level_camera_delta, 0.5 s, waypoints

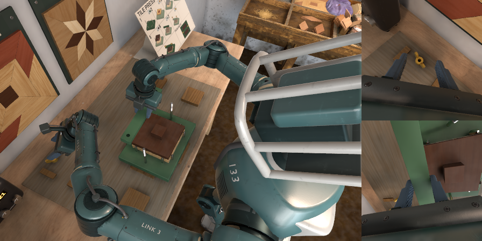R -99 687 511, -12 99 5, 92 12 -37, 36. L -401 745 385, -71 70 -8, -11 0 99, 60. Base. Camera 848, 5 82 57, 100 -6 0

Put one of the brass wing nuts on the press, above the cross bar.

R563481457500504499490 L501499499500501501500 B499500500
